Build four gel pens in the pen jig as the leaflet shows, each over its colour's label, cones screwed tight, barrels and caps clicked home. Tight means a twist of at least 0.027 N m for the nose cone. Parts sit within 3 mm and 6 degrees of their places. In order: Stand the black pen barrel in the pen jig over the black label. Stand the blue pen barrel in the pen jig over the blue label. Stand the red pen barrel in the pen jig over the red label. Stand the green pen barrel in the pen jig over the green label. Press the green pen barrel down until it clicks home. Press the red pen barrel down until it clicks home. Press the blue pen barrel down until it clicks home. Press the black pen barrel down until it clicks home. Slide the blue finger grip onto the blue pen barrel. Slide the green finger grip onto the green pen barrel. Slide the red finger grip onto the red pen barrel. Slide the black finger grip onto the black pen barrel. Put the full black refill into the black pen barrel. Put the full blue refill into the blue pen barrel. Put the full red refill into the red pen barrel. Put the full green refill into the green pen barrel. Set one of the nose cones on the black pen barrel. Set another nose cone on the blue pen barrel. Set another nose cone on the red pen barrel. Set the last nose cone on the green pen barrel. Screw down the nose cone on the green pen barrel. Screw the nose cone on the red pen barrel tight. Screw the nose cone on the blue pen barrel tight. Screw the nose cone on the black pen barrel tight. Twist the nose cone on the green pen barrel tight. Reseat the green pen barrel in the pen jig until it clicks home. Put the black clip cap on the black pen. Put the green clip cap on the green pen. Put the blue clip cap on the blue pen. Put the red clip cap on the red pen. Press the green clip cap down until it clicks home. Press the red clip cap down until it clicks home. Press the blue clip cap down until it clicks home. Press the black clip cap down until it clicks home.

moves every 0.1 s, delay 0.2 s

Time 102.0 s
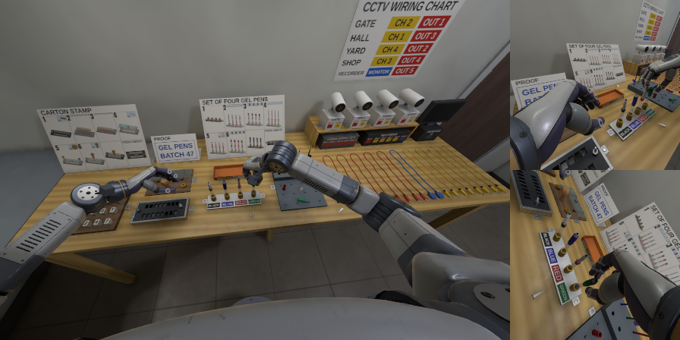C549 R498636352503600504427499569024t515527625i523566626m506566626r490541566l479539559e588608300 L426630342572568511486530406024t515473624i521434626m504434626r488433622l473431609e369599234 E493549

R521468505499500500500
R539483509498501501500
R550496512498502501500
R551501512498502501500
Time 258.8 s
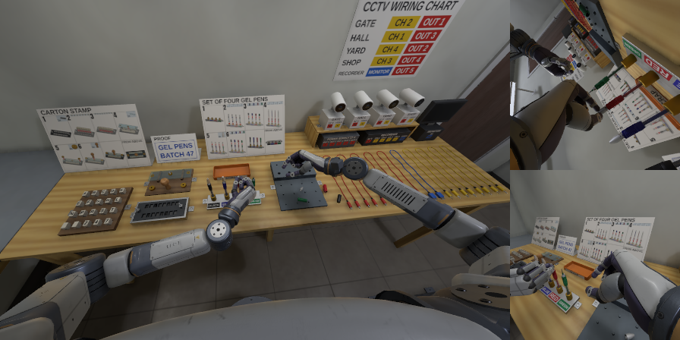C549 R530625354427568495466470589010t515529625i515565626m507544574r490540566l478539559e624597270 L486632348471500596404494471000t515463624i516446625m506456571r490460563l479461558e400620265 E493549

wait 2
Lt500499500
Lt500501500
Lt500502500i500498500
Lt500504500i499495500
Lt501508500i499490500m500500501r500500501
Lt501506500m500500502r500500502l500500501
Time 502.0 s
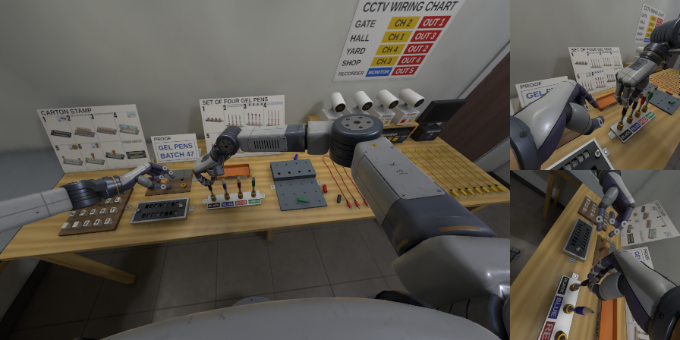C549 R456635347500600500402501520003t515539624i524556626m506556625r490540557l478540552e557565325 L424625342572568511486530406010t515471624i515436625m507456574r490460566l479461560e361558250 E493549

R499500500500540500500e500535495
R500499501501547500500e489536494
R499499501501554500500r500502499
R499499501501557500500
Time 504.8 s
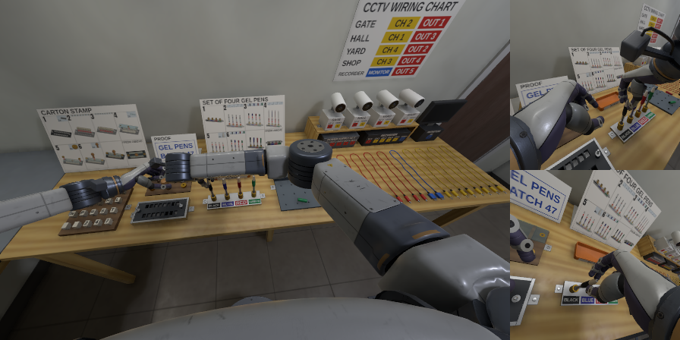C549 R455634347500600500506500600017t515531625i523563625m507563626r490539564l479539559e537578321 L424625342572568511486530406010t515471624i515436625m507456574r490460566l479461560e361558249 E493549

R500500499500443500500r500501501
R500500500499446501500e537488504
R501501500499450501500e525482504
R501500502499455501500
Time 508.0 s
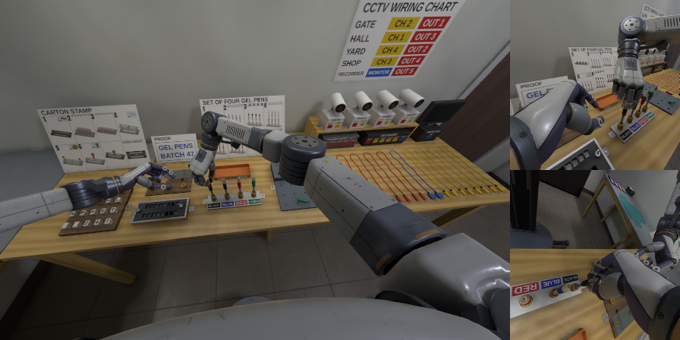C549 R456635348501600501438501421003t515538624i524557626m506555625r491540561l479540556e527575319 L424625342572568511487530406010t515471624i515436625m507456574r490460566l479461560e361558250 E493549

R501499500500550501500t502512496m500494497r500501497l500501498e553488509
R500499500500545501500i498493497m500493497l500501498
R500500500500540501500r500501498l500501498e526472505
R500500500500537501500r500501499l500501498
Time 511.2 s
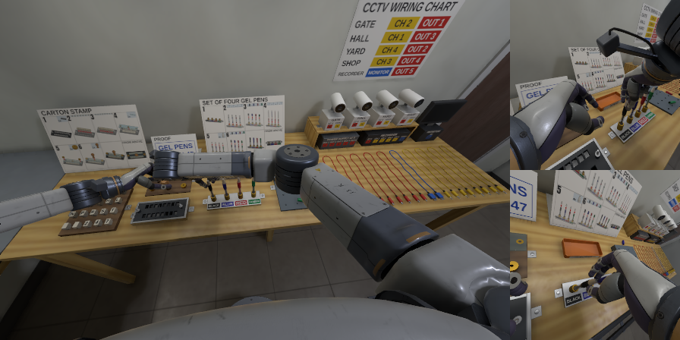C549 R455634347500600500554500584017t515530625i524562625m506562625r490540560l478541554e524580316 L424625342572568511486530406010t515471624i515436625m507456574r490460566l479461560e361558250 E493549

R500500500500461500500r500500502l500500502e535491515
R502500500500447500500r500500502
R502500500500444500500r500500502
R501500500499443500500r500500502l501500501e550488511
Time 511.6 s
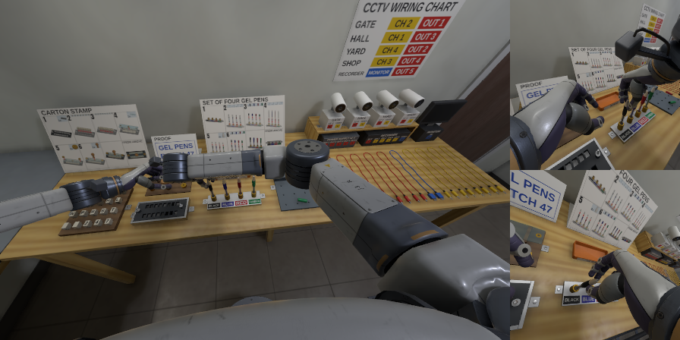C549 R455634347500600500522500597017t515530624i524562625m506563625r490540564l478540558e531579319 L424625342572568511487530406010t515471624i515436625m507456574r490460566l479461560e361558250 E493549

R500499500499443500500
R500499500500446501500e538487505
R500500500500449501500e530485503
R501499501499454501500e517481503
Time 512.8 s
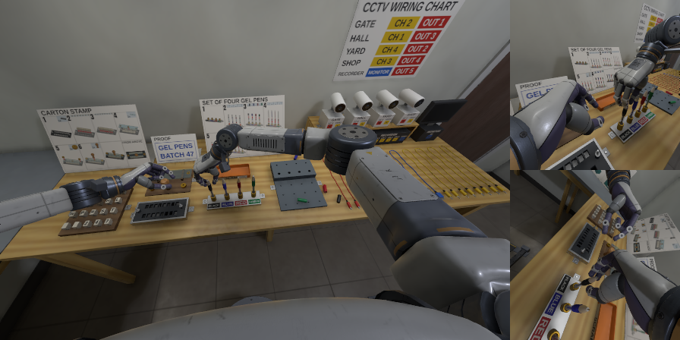C549 R456635348500600500401500486017t515530625i524563625m506563625r490540566l479540559e555573324 L424625342572568511486530406010t515471624i515436625m507456574r490460566l479461560e361558249 E493549

R499500500500453500500
R499500500500456500500
R499500500500463500500
R500500500500478500500
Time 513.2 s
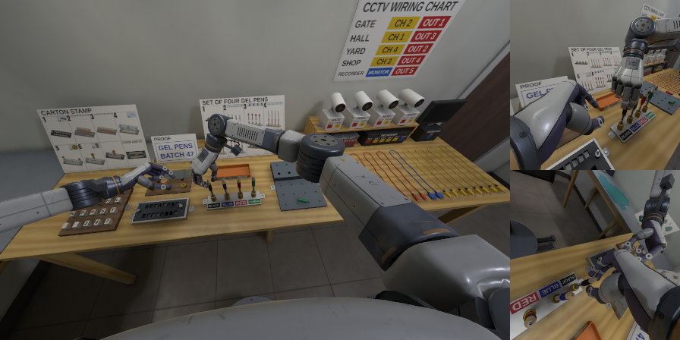C549 R456635348500600500429500429017t515530625i524563625m506563625r490540566l479540559e538577321 L424625342572568511486530406010t515471624i515436625m507456574r490460566l479461560e361558249 E493549

R501500500501492499500
hold
hold
R500500501t500503500i500498500m501497500
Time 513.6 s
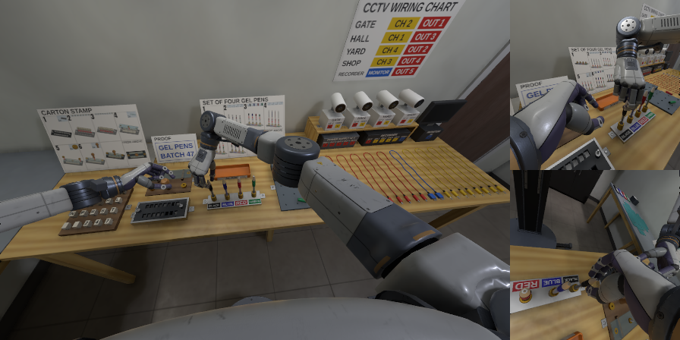C549 R456635348499600500451499413017t515530625i524563625m506563625r490540566l479540559e523575317 L424625342572568511486530406010t515471624i515436625m507456574r490460566l479461560e361558250 E493549

Rt500506500i500496500m501495500
Ri500496500m500495500
Rt500505500i500496500m500494500
Rt500505500i500495500m500494500
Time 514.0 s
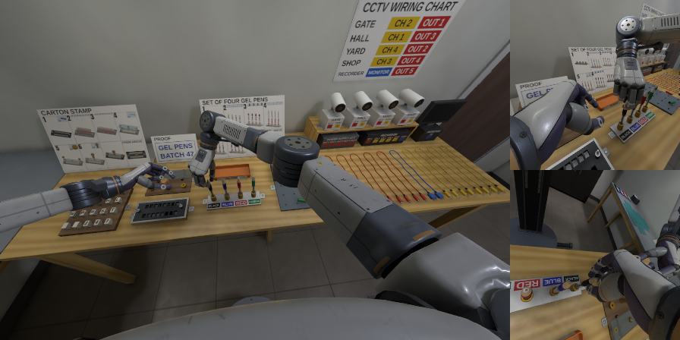C549 R456635348500600500450500413010t515534625i524560625m507559626r490540566l479540559e522575317 L424625342572568511486530406010t515471624i515436625m507456574r490460566l479461560e361558250 E493549

Rt500505500i500497500m500500499
Rt500505498i499498499m499497498
Rt501511495i498495497m499493496r500500497l500500498
Rt501512495i498494498m500491497
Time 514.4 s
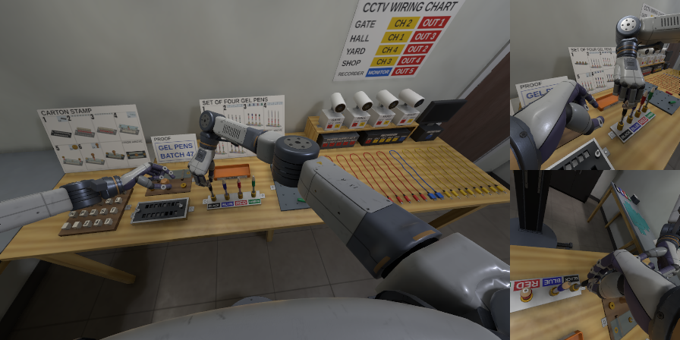C549 R455634348500600500450500413005t515537625i524557626m506557626r490540566l479540559e522575317 L424625342572568511486530406010t515471624i515436625m507456574r490460566l479461560e361558250 E493549

Ri499494498r500500497l501500497
Rm500493497r500500497
R501500500500511500500l501501498e520500509
R501500500500527499500r500500497l500500498
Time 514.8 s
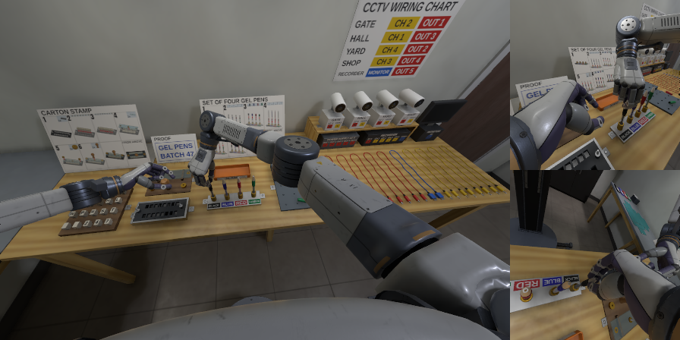C549 R456634348500600500450500413003t515538624i524557625m507556626r490540562l479540556e522575317 L424625342572568511486530406010t515471624i515436625m507456574r490460566l479461560e361558250 E493549

R502500500500538500500t501514495i498493497m499492496l500500498
R502500500500546501500t502515494i498492497r500501497l500500498e561503513
R501500500500550501500t502517493i498492497m499490495l500501498e557491510
R501499500500548501500r500501498l500501498
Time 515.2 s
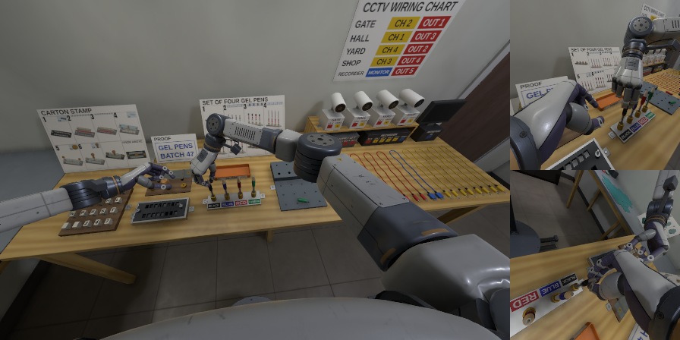C549 R456635348501600500422501438003t515539624i524557625m506556626r490540560l479540554e536576321 L424625342572568511486530406010t515471624i515436625m507456574r490460566l479461560e361558249 E493549

R500499499500542501500t502516494i498491497r500501498e529476506
R500499500500537501500l500501499
R500499500500536500500
R500500499500534500500i497489496m500496498r500502499e506486501
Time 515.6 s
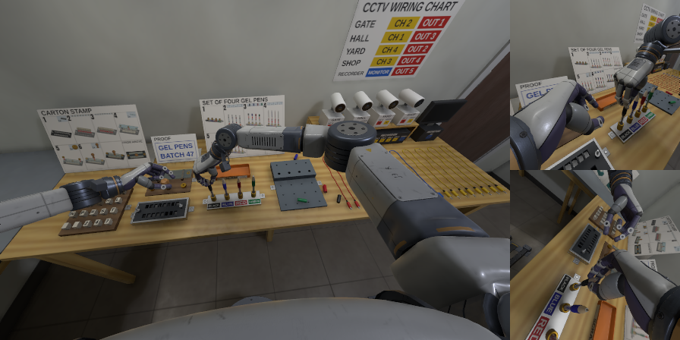C549 R456635348501600500400501503000t515540623i524558626m506552624r490541557l478541551e555567325 L424625342572568511486530406010t515471624i515436625m507456574r490460566l479461560e361558250 E493549

R499500498500533500500i497488495m500499499e505506499
R499500499500536501500e504525497
R499500500500542500500
R499499501500548500500
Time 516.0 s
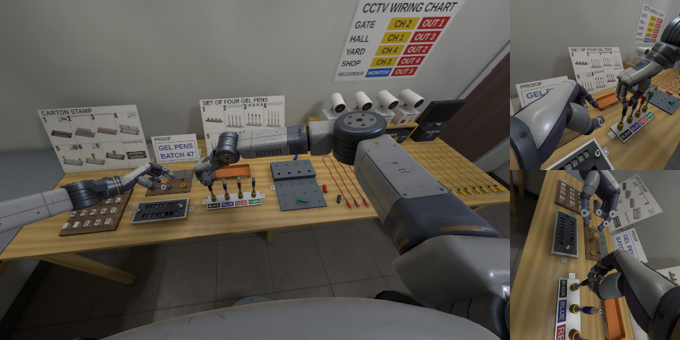C549 R456635347501600500410501543000t515540623i524558625m506551623r490543556l478542551e557565325 L424626342572568511486530406010t515471624i515436625m507456574r490460566l479461560e361558250 E493549

R498499501501552500500
R498499501501556500500m500499500
R499499501501557499500e453511493
R499499501500558499500
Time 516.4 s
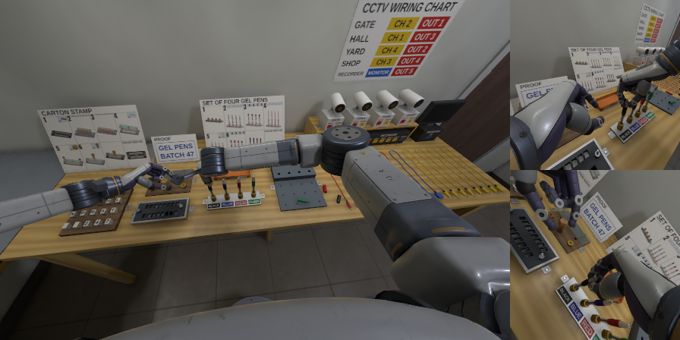C549 R456635347499600500465500594000t514540623i524557625m506551623r490543556l478542551e548575324 L424626342572568511486530406010t515471624i515436625m507456574r490460566l479461560e361558250 E493549

R499499501500558499500
R499499501500555499500e448510482
R500500501500538498500
R501499501
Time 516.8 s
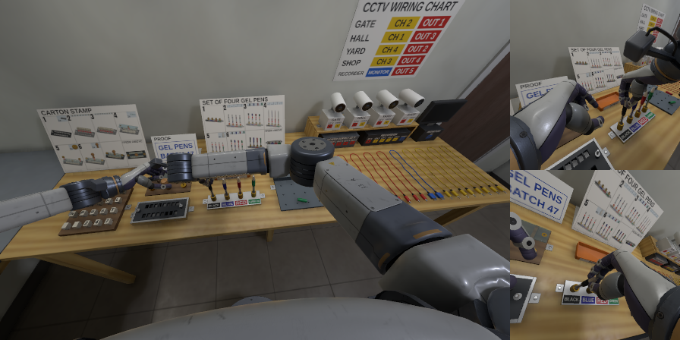C549 R455635347499600500542500591000t513540623i524557625m505551624r490543556l478542551e528579318 L424625342572568511486530406010t515471624i515436625m507456574r490460566l479461560e361558250 E493549

R502499501500504499500t506516494m501499500
hold
hold
Rt503509497i498494498
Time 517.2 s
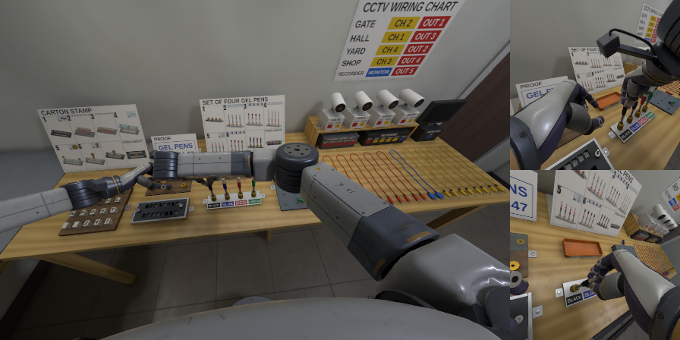C549 R455634347499600501555500584000t513540623i524557625m506551624r490543556l478542551e524580317 L424625342572568511486530406010t515471624i515436625m507456574r490460566l479461560e361558250 E493549

Rt500501500i500499500m499500500
Rt500498500i500502500m500502500
Rt500497500i500504500m500505500
Rt501495500i500506500m500510501r500499502l500499501
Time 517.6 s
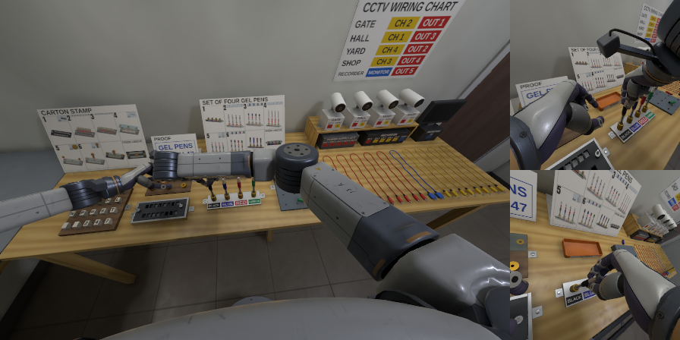C549 R455634347500600501555499584001t513538624i524557625m506551624r490543556l478542551e524580317 L424625342572568511486530406010t515471624i515436625m507456574r490460566l479461560e361558250 E493549

Rt502495500m500511501r500498504l501498503
Rt503495500i500502500r500497505l501498506
Rt502498500i499500500m501503501r500499506
R500501500499490500500l500500503
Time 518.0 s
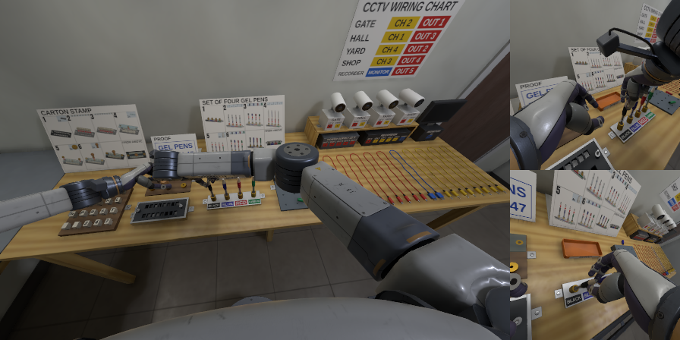C549 R455634347500600501555500584017t514531624i524563625m506563625r490541560l479540554e524579316 L424625342572568511486530406010t515471624i515436625m507456574r490460566l479461560e361558249 E493549

R500501500499469500500m500499500r500501503l500500502
R501500500500452500500r500500502l500500502
R503500500500445500500e552500513
R502500500500443500500r500499501
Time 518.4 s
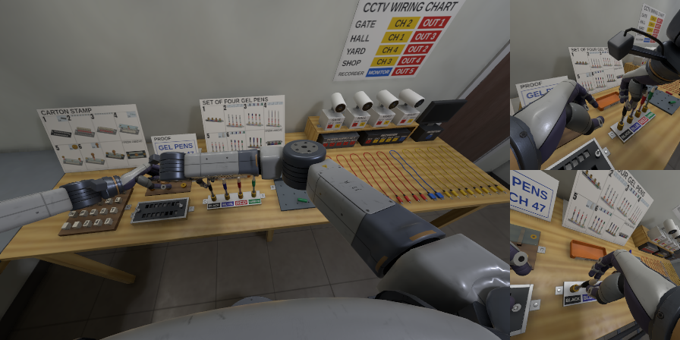C549 R455635347500600500530500595017t515531624i523563625m506563625r490541564l479540558e529579318 L424625342572568511487530406010t515471624i515436625m507456574r490460566l479461560e361558250 E493549

R501500500500442500500e550493508
R500499500500444501500
R501500500499448501500
R501500500499452501500r500500501
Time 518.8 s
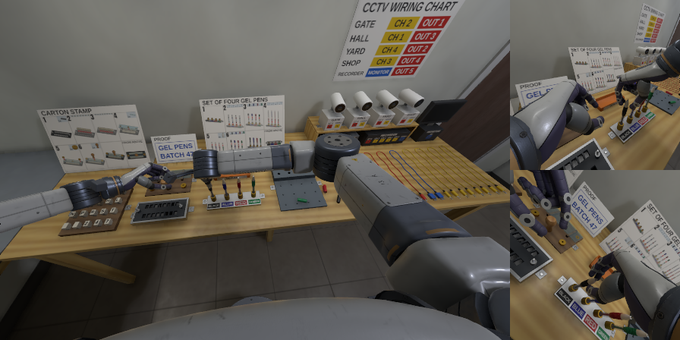C549 R456635347501600500453500588017t515531624i523563625m506563625r490540565l479540559e548578323 L424625342572568511486530406010t515471624i515436625m507456574r490460566l479461560e361558250 E493549

R500500501500456501500
R500499501500460501500
R500499502500462501500
R499499501499462501500
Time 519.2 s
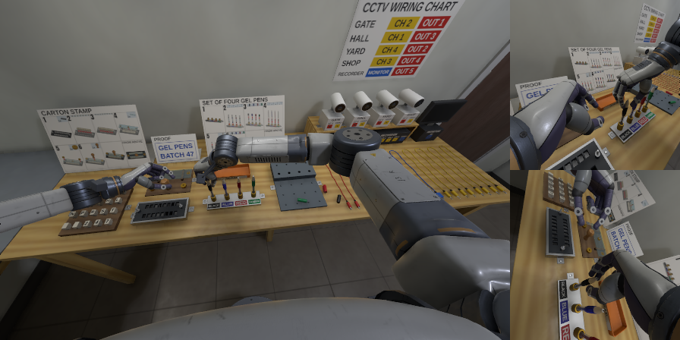C549 R456635347501600500406501535017t515531624i523563625m506563625r490540566l479540559e559574324 L424625342572568511486530406010t515471624i515436625m507456574r490460566l479461560e361558250 E493549

R499500501499462500500
R499500500500461500500e478510498
R499500500500458500500e470505497
R499500501500454500500
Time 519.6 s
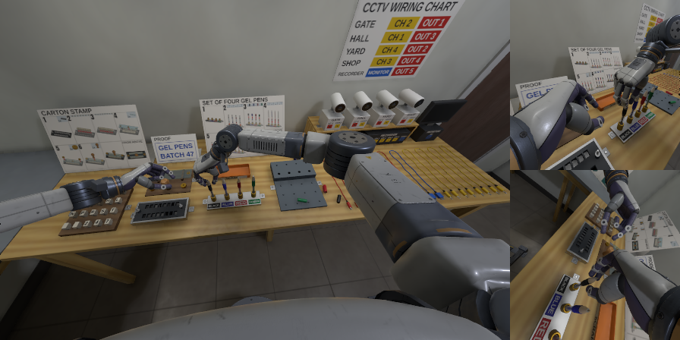C549 R456635348501600500401501490017t515531624i523563625m506563625r490540566l479540559e556576323 L424625342572568511486530406010t515471624i515436625m507456574r490460566l479461560e361558250 E493549

R499500501500453500500
R499501500500454500500
R499500500500459500500
R500500499500474500500
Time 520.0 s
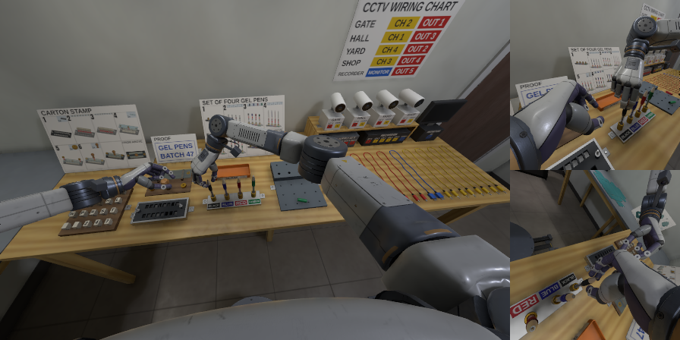C549 R456635348500600500426500433017t515531624i523563625m506563625r490540566l479540559e540578322 L424625342572568511486530406010t515471624i515436625m507456574r490460566l479461560e361558249 E493549

R501500500501490499500
R502500501
hold
hold
